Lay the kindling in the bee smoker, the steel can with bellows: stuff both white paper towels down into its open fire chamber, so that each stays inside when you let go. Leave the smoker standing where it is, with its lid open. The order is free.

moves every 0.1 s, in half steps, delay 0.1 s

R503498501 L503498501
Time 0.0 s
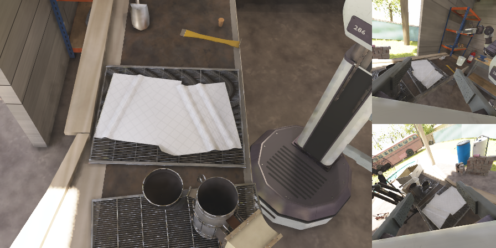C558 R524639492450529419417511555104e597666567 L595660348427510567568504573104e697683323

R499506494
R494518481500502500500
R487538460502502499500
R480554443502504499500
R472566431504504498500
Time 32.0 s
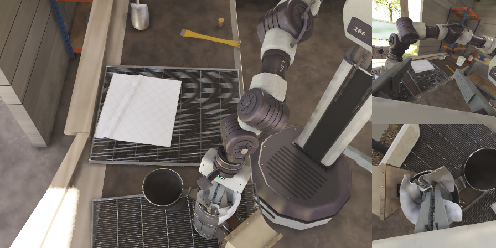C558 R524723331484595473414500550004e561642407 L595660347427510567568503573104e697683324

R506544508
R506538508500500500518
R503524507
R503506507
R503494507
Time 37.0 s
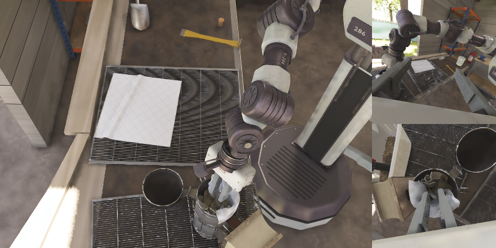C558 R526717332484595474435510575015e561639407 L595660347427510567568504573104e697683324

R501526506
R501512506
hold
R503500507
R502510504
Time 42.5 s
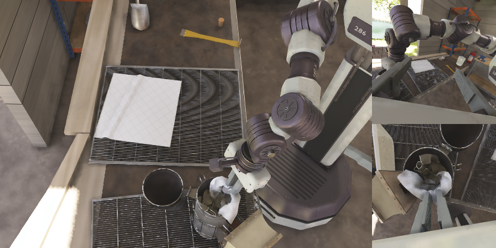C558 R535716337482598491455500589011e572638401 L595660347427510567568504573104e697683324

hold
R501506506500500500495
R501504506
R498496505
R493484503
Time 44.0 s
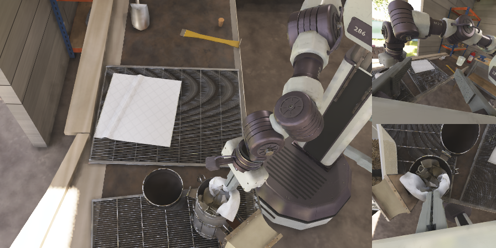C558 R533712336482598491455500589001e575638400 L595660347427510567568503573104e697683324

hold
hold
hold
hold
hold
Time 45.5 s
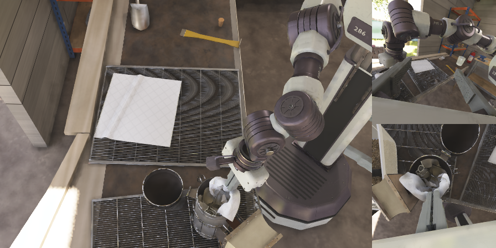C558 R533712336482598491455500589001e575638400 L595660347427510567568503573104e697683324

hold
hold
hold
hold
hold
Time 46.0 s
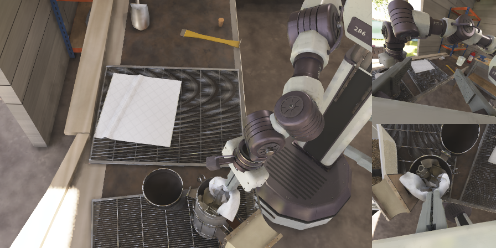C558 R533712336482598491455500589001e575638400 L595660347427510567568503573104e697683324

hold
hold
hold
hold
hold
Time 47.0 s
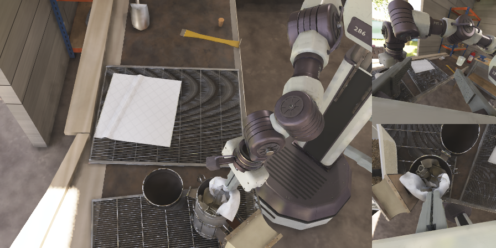C558 R533712336482598491455500589001e575638400 L595660347427510567568503573104e697683324

hold
hold
hold
hold
hold
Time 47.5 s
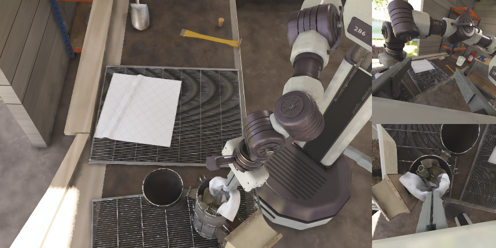C558 R533712336482598491455500589001e575638400 L595660347427510567568503573104e697683324

hold
hold
hold
hold
hold
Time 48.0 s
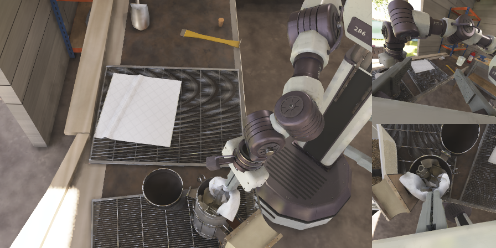C558 R533712336482598491455500589001e575638400 L595660347427510567568503573104e697683324

hold
hold
hold
hold
hold
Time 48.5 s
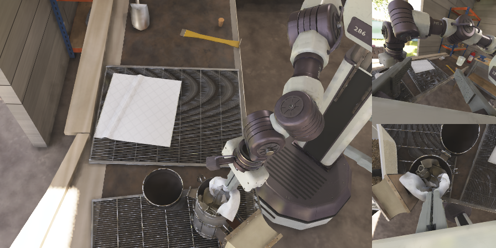C558 R533712336482598491455500589001e575638400 L595660347427510567568503573104e697683324

hold
hold
hold
hold
hold
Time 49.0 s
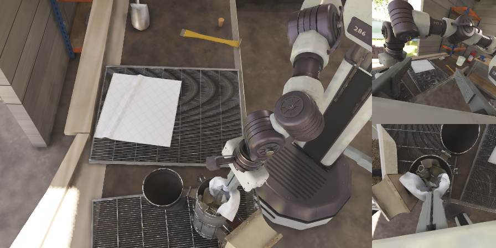C558 R533712336482598491455500589001e575638400 L595660347427510567568503573104e697683324

hold
hold
hold
hold
hold
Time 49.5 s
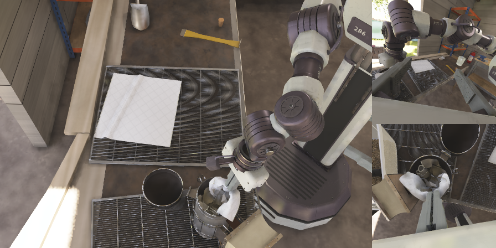C558 R533712336482598491455500589001e575638400 L595660347427510567568503573104e697683324

hold
hold
hold
hold
hold
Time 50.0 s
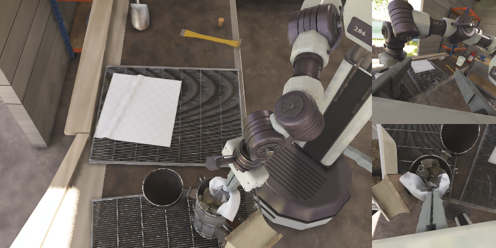C558 R533712336482598491455500589001e575638400 L595660347427510567568503573104e697683324

hold
hold
hold
hold
hold
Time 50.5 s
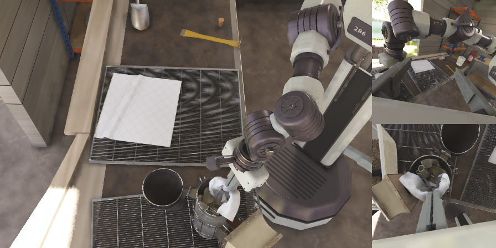C558 R533712336482598491455500589001e575638400 L595660347427510567568503573104e697683324

hold
hold
hold
hold
hold
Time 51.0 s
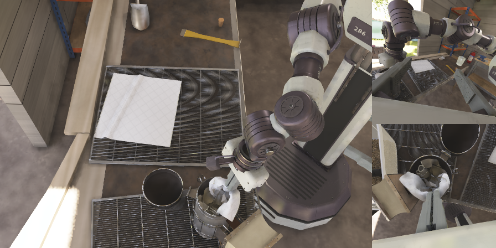C558 R533712336482598491455500589001e575638400 L595660347427510567568503573104e697683324

hold
hold
hold
hold
hold
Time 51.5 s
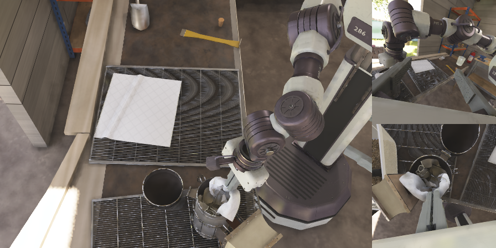C558 R533712336482598491455500589001e575638400 L595660347427510567568503573104e697683324

hold
hold
hold
hold
hold
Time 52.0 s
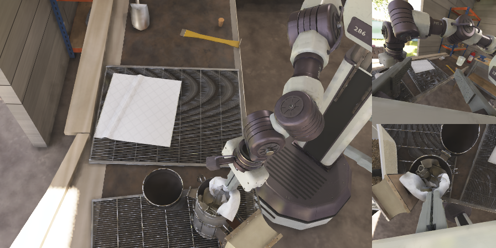C558 R533712336482598491455500589001e575638400 L595660347427510567568503573104e697683324

hold
hold
hold
hold
hold
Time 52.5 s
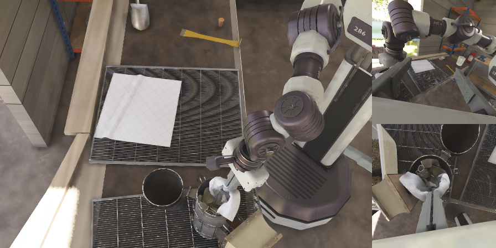C558 R533712336482598491455500589001e575638400 L595660347427510567568503573104e697683324

hold
hold
hold
hold
hold
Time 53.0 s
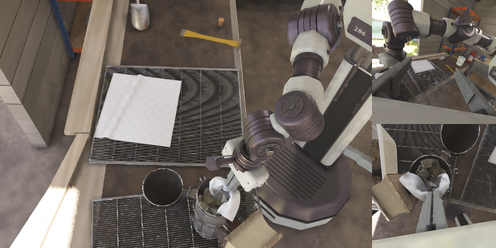C558 R533712336482598491455500589001e575638400 L595660347427510567568503573104e697683324

R499500507498494501500
R493500503496490502500
R489500500494486502500
R489500500494484502500
R489500500494484502500
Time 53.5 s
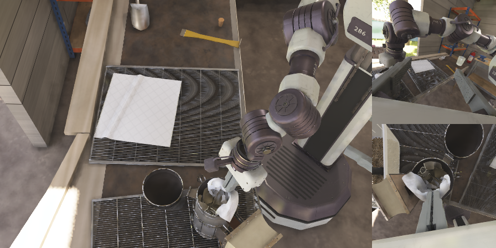C558 R531712335482597487448502586001e573637401 L595660347427510567568503573104e697683324

R489502500494484502500
R488502498494482502500
R488502498496482502500
R488502498496482502500
R488502498494484502500
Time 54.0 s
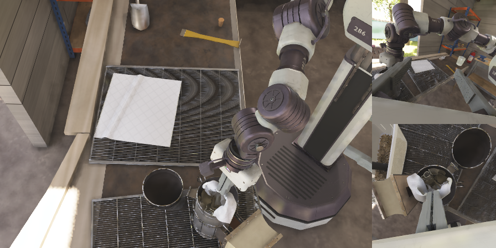C558 R528713333483597481436503577001e568636404 L595660347427510567568503573104e697683324

R488502498494484502500
R487500499494484502500
R488504498494482502500
R491508500494484502500
R494522502496488502500
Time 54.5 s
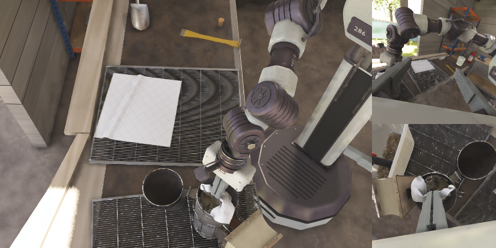C558 R524714331484595475426505567001e564636406 L595660347427510567568503573104e697683324

R500534504
R503544507498496501500
R505544507
R506546508500500500500
R508544508
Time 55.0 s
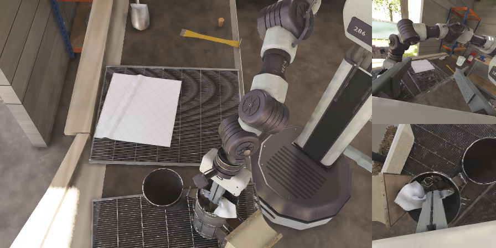C558 R524723330484595473423505563001e561640407 L595660347427510567568503573104e697683324

R508542508
R506534508500500500518
R504520509
hold
R501496506
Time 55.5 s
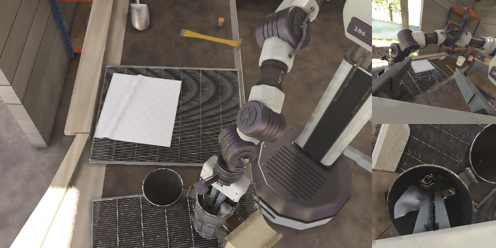C558 R525732331484595473423505564011e561646406 L595660347427510567568503573104e697683324

R501488508
R504472509e499494498
R506454515e492480506
R508432518
R510414522500500500504
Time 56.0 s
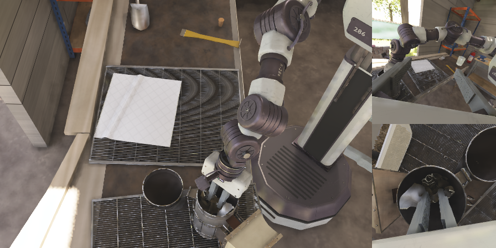C558 R526726332484595473423505564020e560643408 L595660347427510567568503573104e697683323

R511404519498500501500
R506404515496500502534
R502410506493500503500
R500418500491500504540
R499432503492500506540
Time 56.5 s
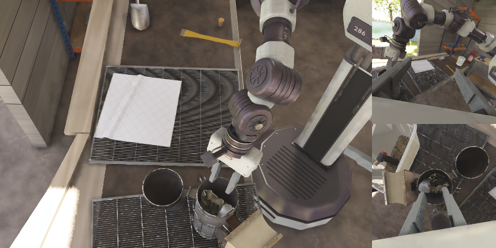C558 R527703333482594469423506563041e556627414 L595660347427510567568504573104e697683324

R501448506493500505540
R501470508496500502540
R502488506499500498540
R502498504500500500532
hold
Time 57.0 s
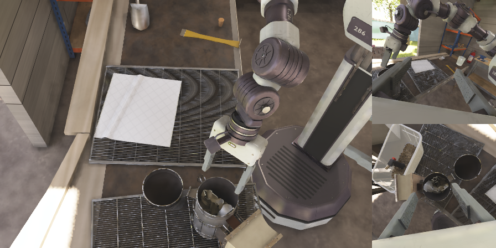C558 R527694334480592466423507563085e554620418 L595660347427510567568504573104e697683324

hold
hold
hold
R500498504
R499498503
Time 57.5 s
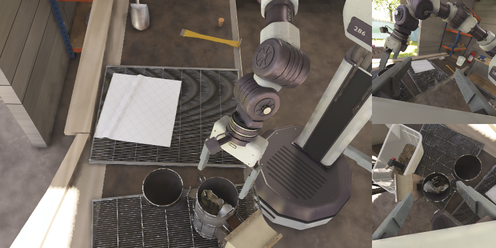C558 R527694334480592466423506563104e554620418 L595660347427510567568504573104e697683324

hold
R501498502
hold
hold
hold
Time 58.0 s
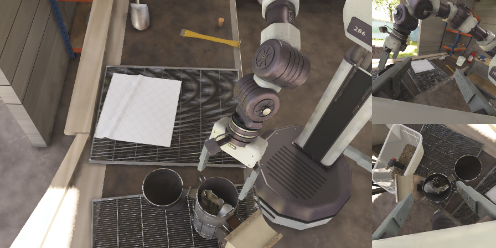C558 R526694333480592466423506563104e555621418 L595660347427510567568503573104e697683324

R491502524499504503500
R480506544498508505500
R464512568496512511500
R453516588495516513500
R448518601493520514500
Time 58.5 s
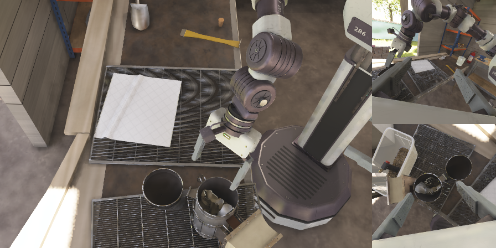C558 R521696342473590466426503568104e549619425 L595660347427510567568503573104e697683324

R445520604494520516500
R446520606494520516500e456502574
R446520606495520518500
R446520606494522516500
R444526607494522516500
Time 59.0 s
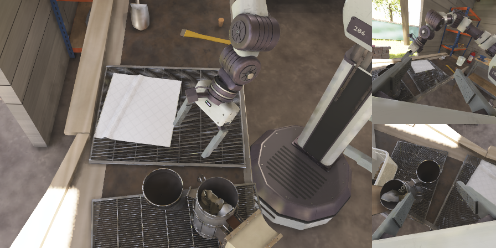C558 R508701367455583467439498579104e535619445 L595660347427510567568503573104e697683324

R444532607494522516500
R447538604496522515500
R450542600495522513500e478528551
R453548597495520513500e476544556
R455554593494520511500e476560554
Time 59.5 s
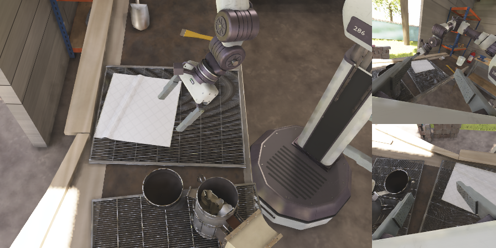C558 R494710392439575473455496589104e528625462 L595660347427510567568503573104e697683324

R457560593496522511500
R458566590495522509500
R462570588495520509500e485570550
R462572588495520509500e490574557
R462570588495520509500e494564553
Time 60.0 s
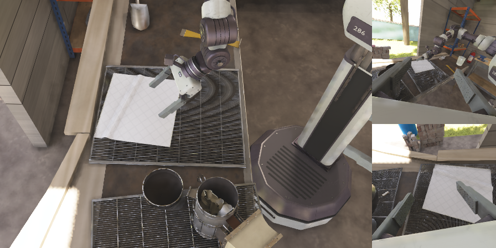C558 R483726414430569482472497596104e523639475 L595660347427510567568503573104e697683324

R462568584495520509500e497562549
R466562578494518507500e504556549
R475552563496514506500e501544539
R482534545497510503500
R492516523499506503500
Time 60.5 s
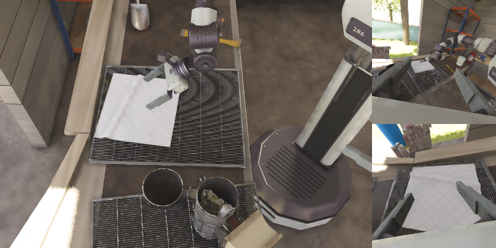C558 R475742433424564490487500599104e523654488 L595660348427511567568504573104e697683323

R500506509
hold
hold
hold
hold
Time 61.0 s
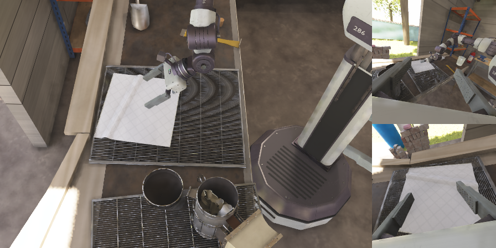C558 R474744434423563492489500599104e523655490 L595660347427511567568503573104e697683324

hold
R504498498
R503498497
hold
hold
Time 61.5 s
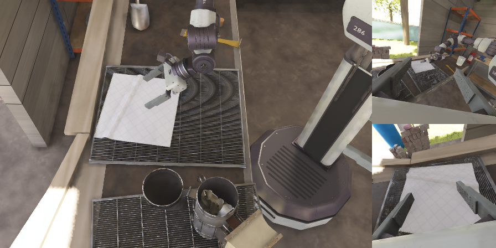C558 R474744434423563491489500599104e523655489 L595660347427511567568503573104e697683324

hold
R494512501
R486528497e501524493
R474548496e502536488
R468558496
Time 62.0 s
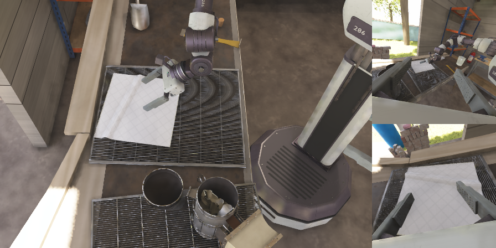C558 R472747433423563492489500599104e523657489 L595660347427511567568504573104e697683324

R471556497
R481548497498498501500e504534483
R492536497e505534491
R497526503498500501485e505528496
R499514503e504520494
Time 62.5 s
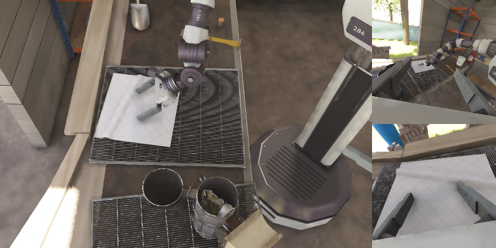C558 R466760432423563491489500599104e524665485 L595660347427511567568503573104e697683324

R498508501500500500471
R497508499
R496508500499498498490
R496508502499500498490
R497510503500500500490
